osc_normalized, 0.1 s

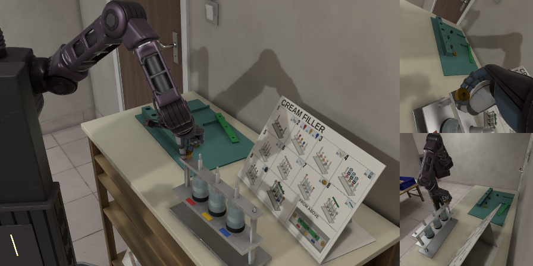R -118 -514 202, 0 0 -100, 92 -38 0, 22, tips 12 22 104, 20 56 105, 5 57 105, -8 34 54, -18 33 48. Base. Camera -1102 -492 862, 85 -5 -52, -7 -100 -1

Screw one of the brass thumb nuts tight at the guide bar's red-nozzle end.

[0.003, -0.003, -0.001, -0.001, -0.002, -0.279, 0.83, 0.000, 0.000, 0.000, -0.004, -0.007, -0.006, 0.000, 0.000, 0.000, 0.000, 0.000, 0.000, -0.003, -0.002, -0.009, 0.000, 0.000, 0.000]
